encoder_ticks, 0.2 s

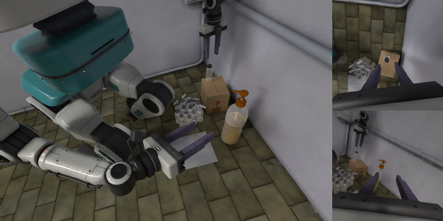R joints -9 10 -15 94 86 -51 75, 404 16 413, 37 90 -24, 91 -30 28, 64. L joints -35 102 -26 102 84 -28 -14, 241 538 346, 1 3 -100, 53 85 3, 50. Torso joints 11. Camera 500 -226 833, -43 49 -76, 84 52 -15
1947,2167,1879,3123,3024,1462,2902,64,1648,3204,1756,3209,2998,1729,1889,50,11

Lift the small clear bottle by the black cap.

1953,2177,1865,3122,3027,1471,2906,64,1634,3112,1824,3152,3008,1662,1824,50,11
